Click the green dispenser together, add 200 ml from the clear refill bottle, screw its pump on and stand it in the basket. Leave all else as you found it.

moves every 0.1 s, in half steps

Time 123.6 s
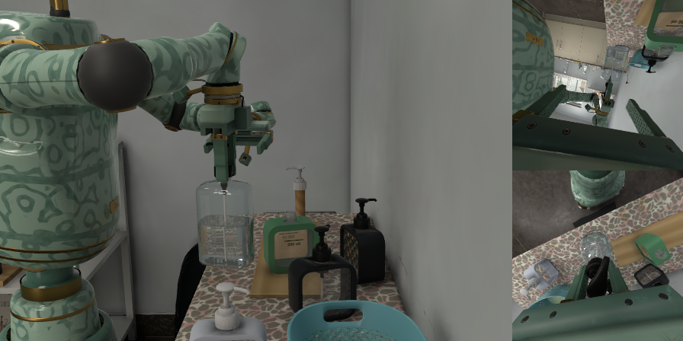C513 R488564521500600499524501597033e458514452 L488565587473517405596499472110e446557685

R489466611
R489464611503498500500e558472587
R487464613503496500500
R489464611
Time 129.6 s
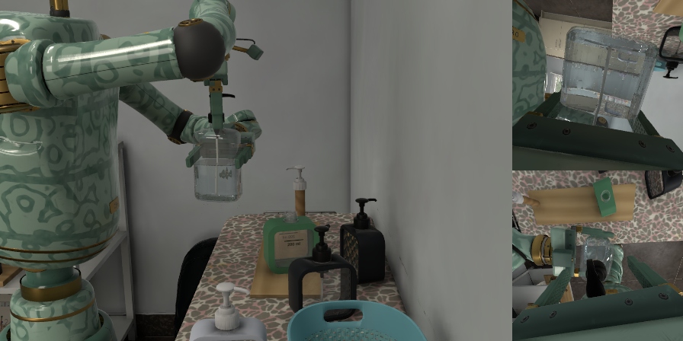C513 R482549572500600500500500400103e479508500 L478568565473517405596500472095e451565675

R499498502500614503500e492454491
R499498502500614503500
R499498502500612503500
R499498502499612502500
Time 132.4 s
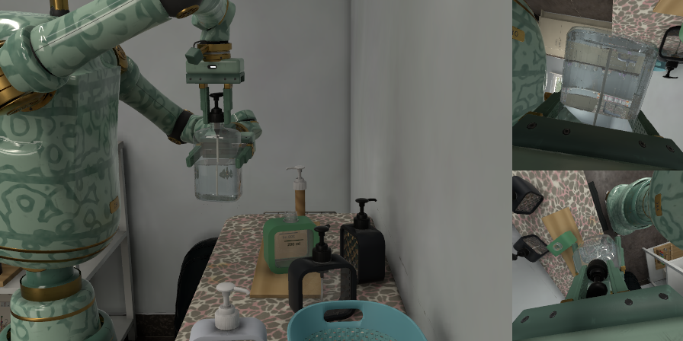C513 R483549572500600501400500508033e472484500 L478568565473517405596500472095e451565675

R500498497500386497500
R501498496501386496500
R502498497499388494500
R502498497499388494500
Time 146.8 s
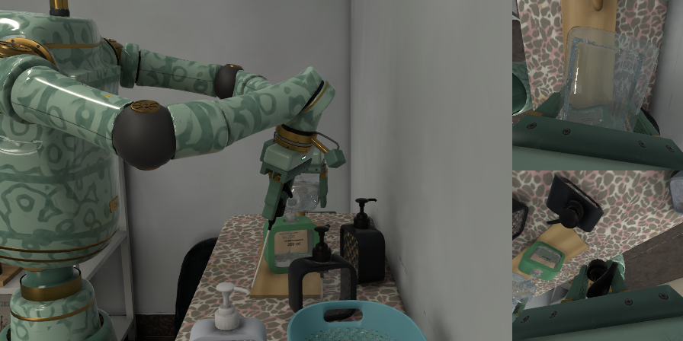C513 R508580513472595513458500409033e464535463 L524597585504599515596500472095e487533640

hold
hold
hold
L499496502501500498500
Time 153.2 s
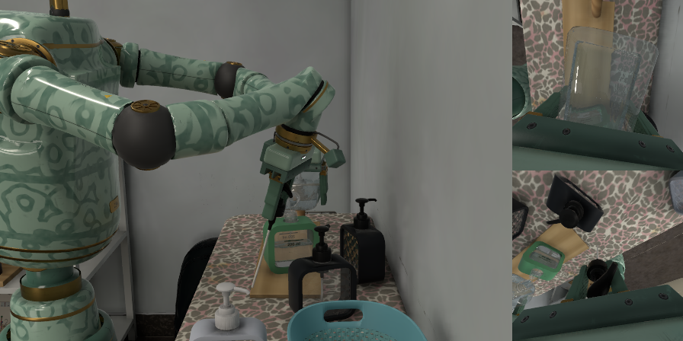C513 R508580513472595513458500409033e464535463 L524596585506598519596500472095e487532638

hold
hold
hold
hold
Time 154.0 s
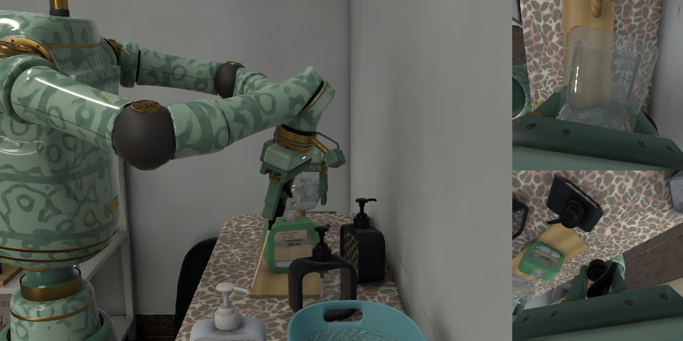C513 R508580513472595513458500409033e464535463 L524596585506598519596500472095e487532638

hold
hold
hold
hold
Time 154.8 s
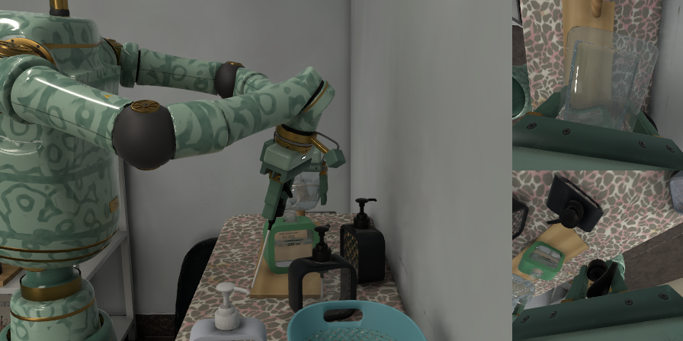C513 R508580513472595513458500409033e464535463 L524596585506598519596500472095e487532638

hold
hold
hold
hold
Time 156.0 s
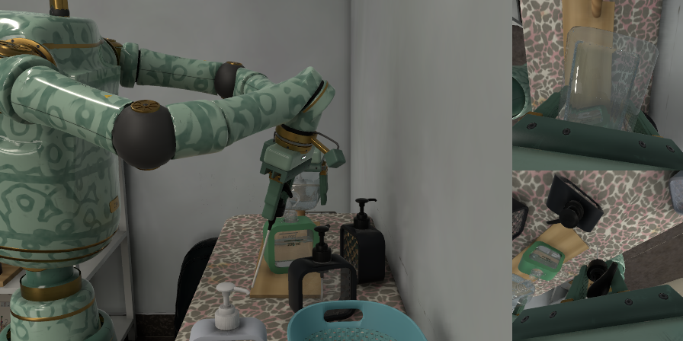C513 R508580513472595513458500409033e464535463 L524596585506598519596500472095e487532638

hold
hold
hold
hold
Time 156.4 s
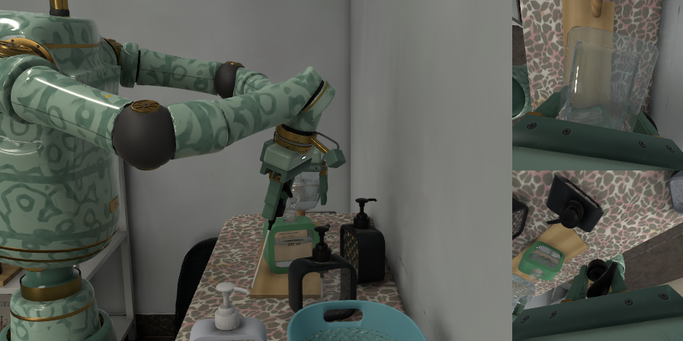C513 R508580513472595513458500409033e464535463 L524596585506598519596500472095e487532638

hold
hold
hold
hold
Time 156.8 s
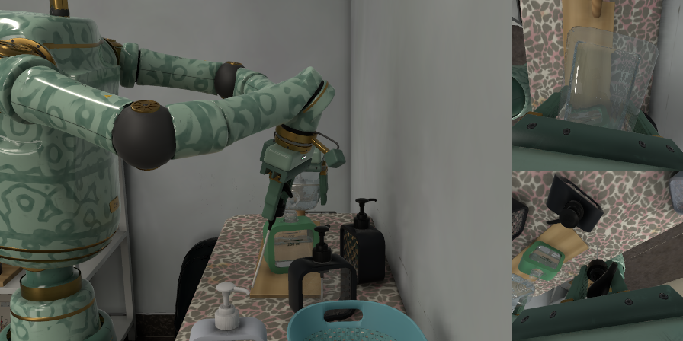C513 R508580513472595513458500409033e464535463 L524596585506598519596500472095e487532638

hold
hold
hold
hold
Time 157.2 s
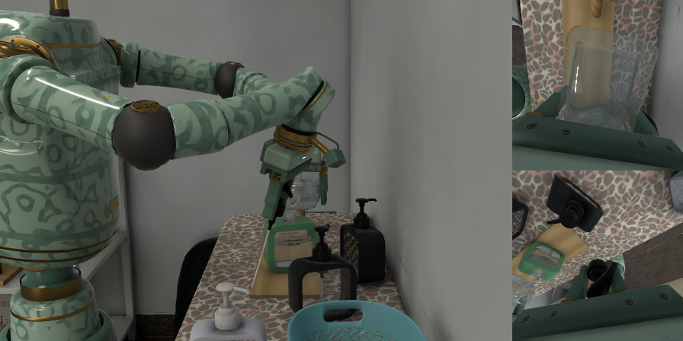C513 R508580513472595513458500409033e464535463 L524596585506598519596500472095e487532638

hold
hold
hold
hold
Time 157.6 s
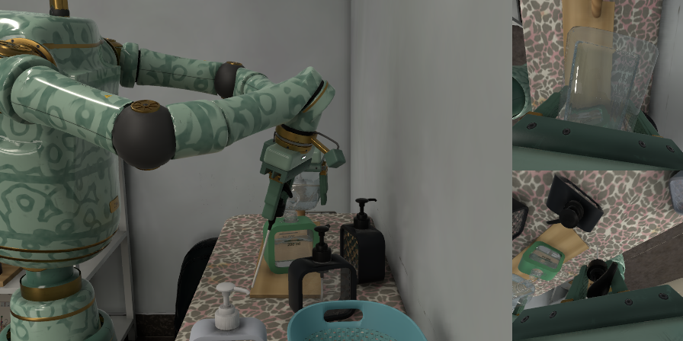C513 R508580513472595513458500409033e464535463 L524596585506598519596500472095e487532638

hold
hold
hold
hold
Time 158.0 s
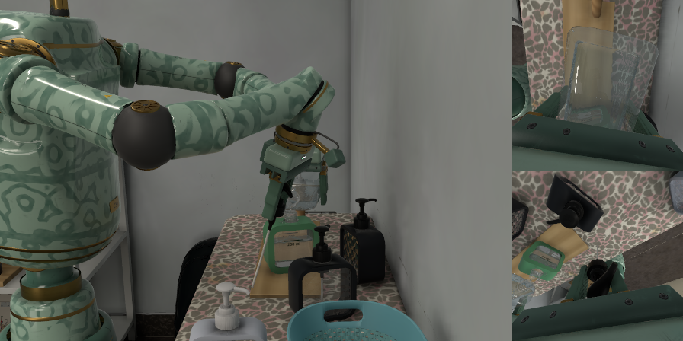C513 R508580513472595513458500409033e464535463 L524596585506598519596500472095e487532638

hold
hold
hold
hold
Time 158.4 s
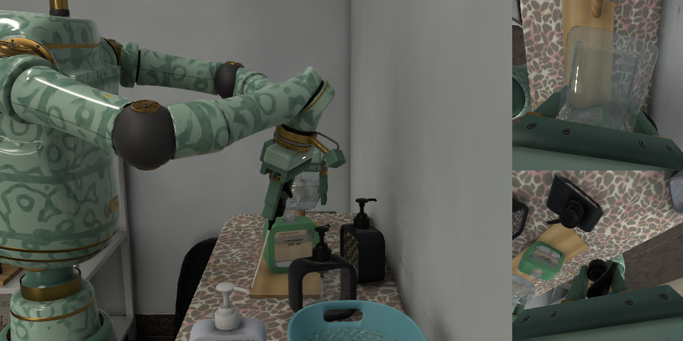C513 R508580513472595513458500409033e464535463 L524596585506598519596500472095e487532638

hold
hold
hold
hold
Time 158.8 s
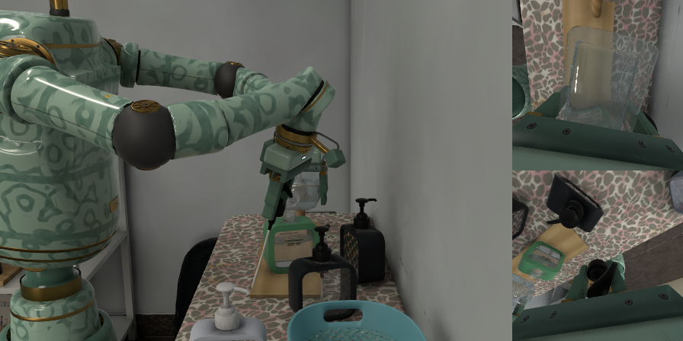C513 R508580513472595513458500409033e464535463 L524596585506598519596500472095e487532638

hold
hold
hold
hold
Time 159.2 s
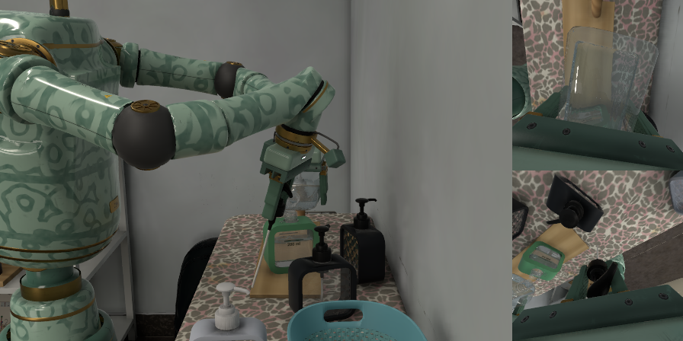C513 R508580513472595513458500409033e464535463 L524596585506598519596500472095e487532638

hold
hold
hold
hold
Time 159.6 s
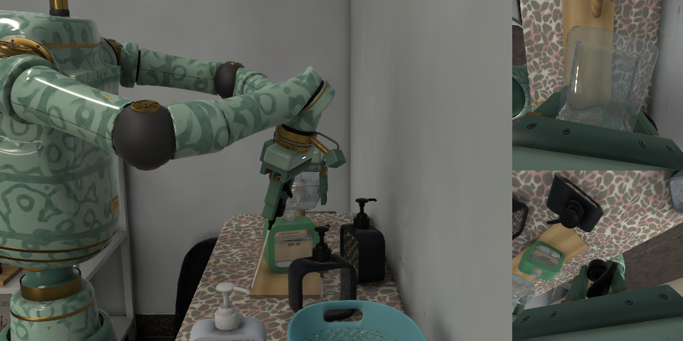C513 R508580513472595513458500409033e464535463 L524596585506598519596500472095e487532638

hold
hold
hold
hold
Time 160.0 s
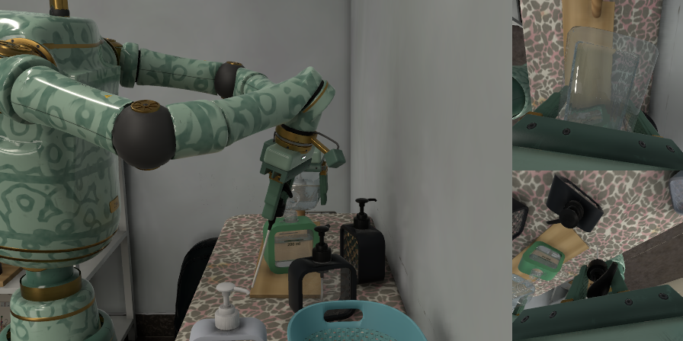C513 R508580513472595513458500409033e464535463 L524596585506598519596500472095e487532638

hold
hold
hold
L497502498494500501500
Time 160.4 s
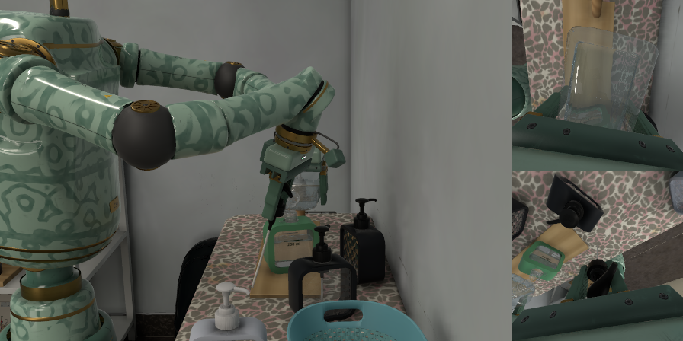C513 R508580513472595513458500409033e464535463 L524596585506598519596499472095e487532638

L497508495488500503500
L497512495483500505500
L500510497483500505500
L498506496485500503500
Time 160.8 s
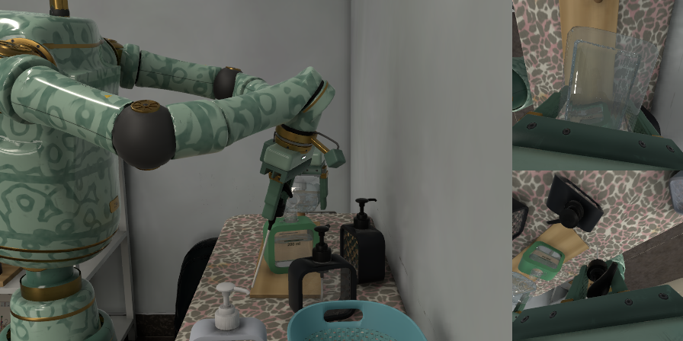C513 R508580513472595513458500409033e464535463 L524599584503600507596500472095e486535642

L497500498488500503500
L498498499
hold
L498498499500500500500
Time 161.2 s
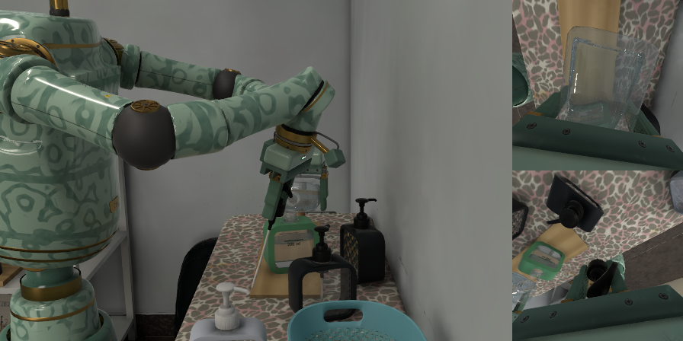C513 R508580513472595513458500409033e464535463 L524599584501600503596499472095e485536644

hold
hold
hold
hold
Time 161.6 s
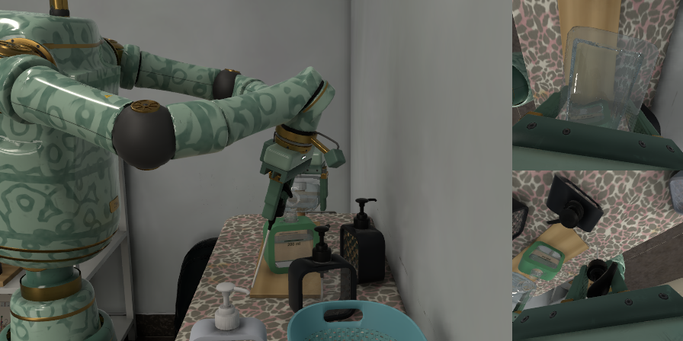C513 R508580513472595513458500409033e464535463 L524599584501600503596500472095e485536644

hold
hold
hold
hold
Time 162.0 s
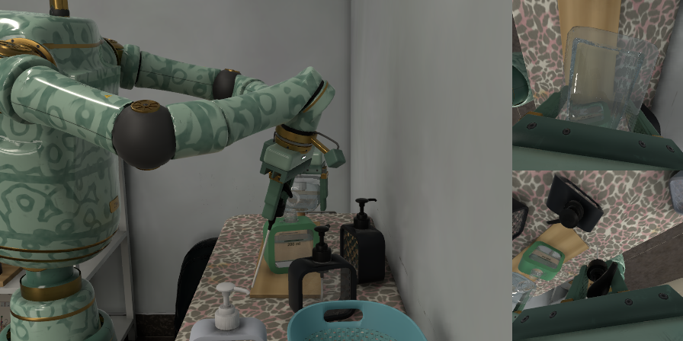C513 R508580513472595513458500409033e464535463 L524599584501600503596500472095e485536644

hold
hold
hold
hold
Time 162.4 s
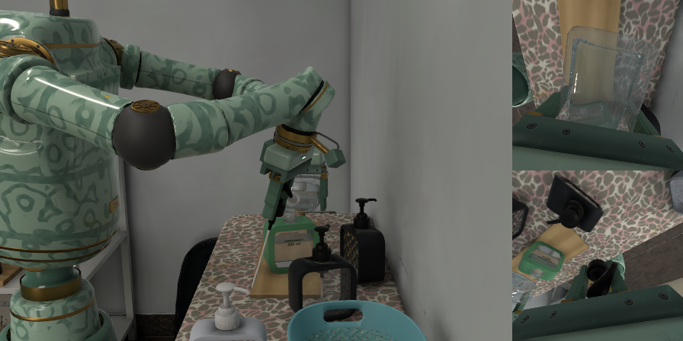C513 R508580513472595513458500409033e464535463 L524599584501600503596500472095e485536644

hold
hold
hold
L499492502507500498500
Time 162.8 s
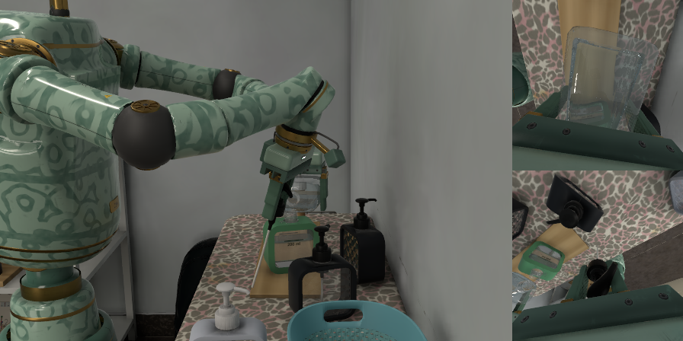C513 R508580513472595513458500409033e464535463 L524599584501600503596500472095e485536644

L499488504512500497500
L499488504515500497500
L501488506514500496500
L500490503512500494500
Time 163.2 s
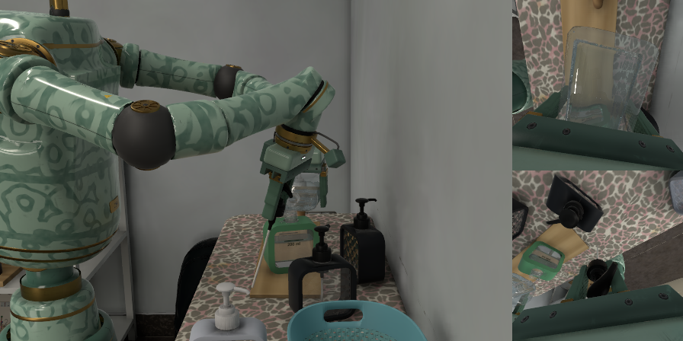C513 R508580513472595513458500409033e464535463 L524597585504599513596499472095e486534641

L499492502510500497500
L499492502508500499500
L500492503507500498500
L499494502504500498500
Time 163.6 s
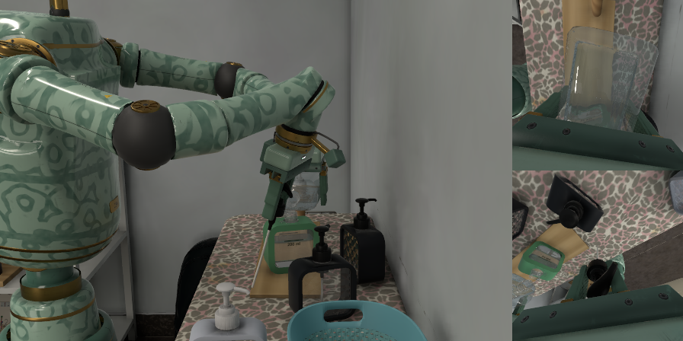C513 R508580513472595513458500409033e464535463 L524596585506598519596500472095e487532639

L499494502503500500500
L499494502503500500500
hold
L498496499503500500500
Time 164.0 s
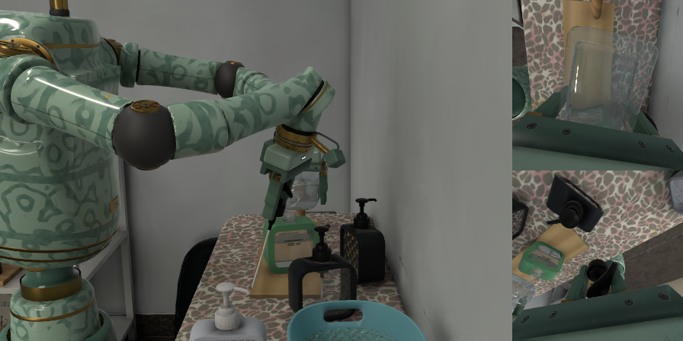C513 R508580513472595513458500409033e464535463 L524595585506598520596500472095e487531638

L500496500
L499496502501500498500
hold
hold
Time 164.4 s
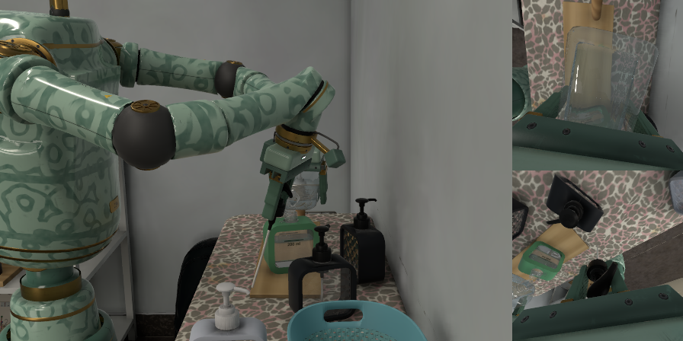C513 R508580513472595513458500409033e464535463 L524595586507598521596500472095e487531638

hold
hold
hold
hold
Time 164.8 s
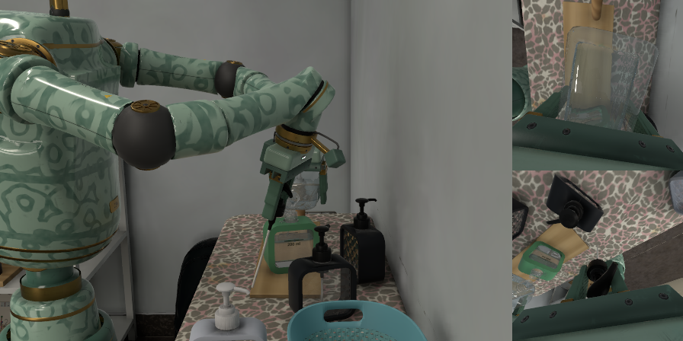C513 R508580513472595513458500409033e464535463 L524595586507598521596500472095e487531638

hold
hold
hold
L498500499497500500500
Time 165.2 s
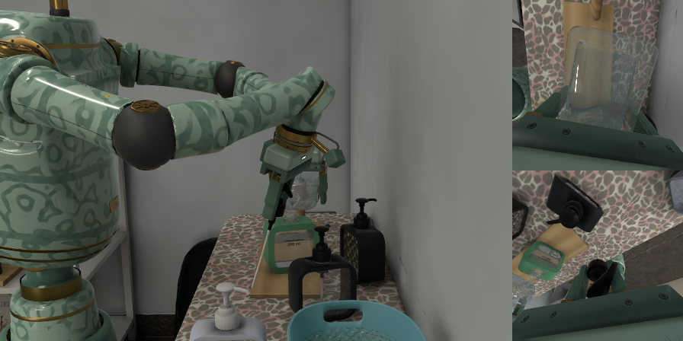C513 R508580513472595513458500409033e464535463 L524595585507598521596500472095e487531638

L498504496490500503500
L498508496486500504500
L498510496486500504500
L498508496486500504500
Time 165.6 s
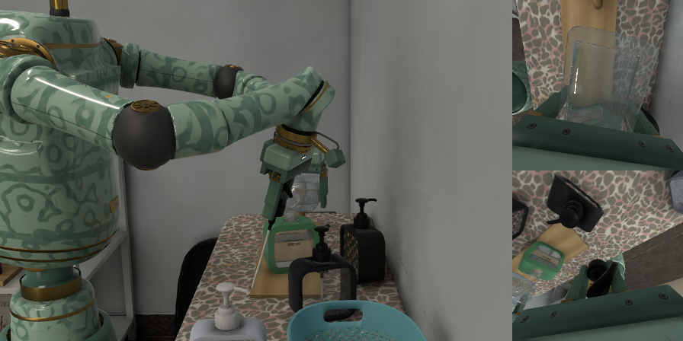C513 R508580513472595513458500409033e464535463 L524598585503599512596500472095e487534640

L497506498488500503500
L498502499492500501500
hold
hold
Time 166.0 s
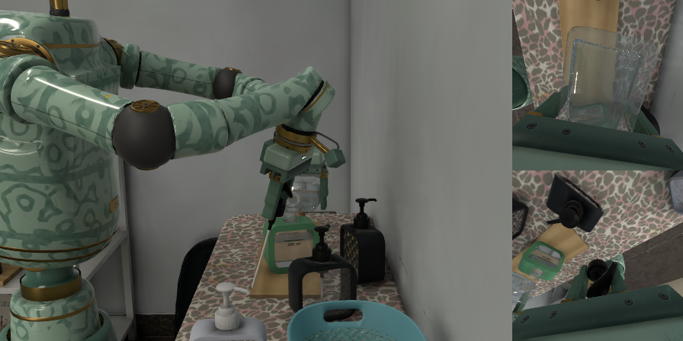C513 R508580513472595513458500409033e464535463 L524598584502600506596500472095e486536643

hold
hold
hold
hold
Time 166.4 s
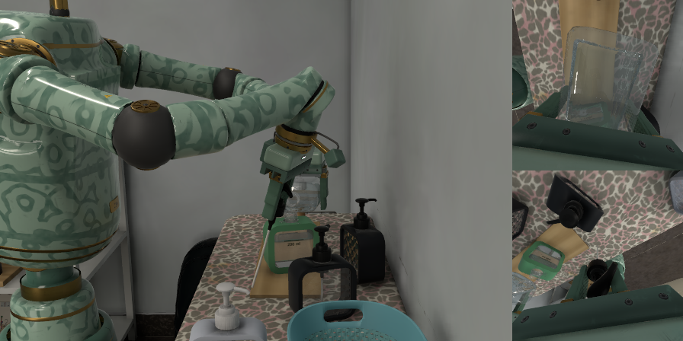C513 R508580513472595513458500409033e464535463 L524598584502600507596500472095e486536643

hold
hold
hold
hold
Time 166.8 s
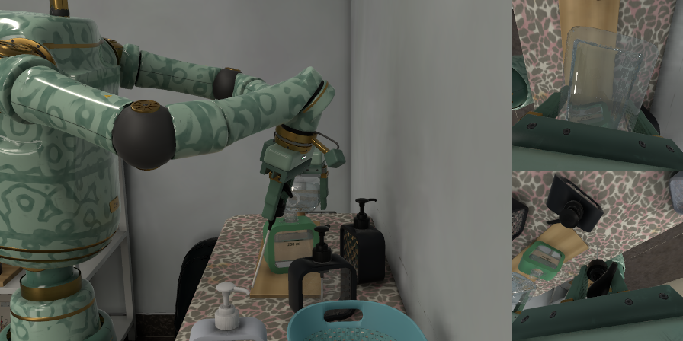C513 R508580513472595513458500409033e464535463 L524598584502600507596500472095e486536643

hold
hold
hold
L497496498490500503500
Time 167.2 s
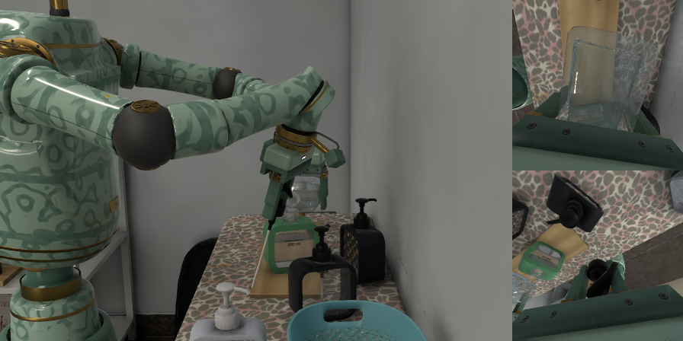C513 R508580513472595513458500409033e464535463 L524598584502600506596500472095e486536643

R499496502500498500500 L495494496482500506500
R499484514502496497500 L495494496474500507500
R499468527506492489500e502502504 L497490495468500508500
R500446541511486483500e505496504 L495488493464500510500
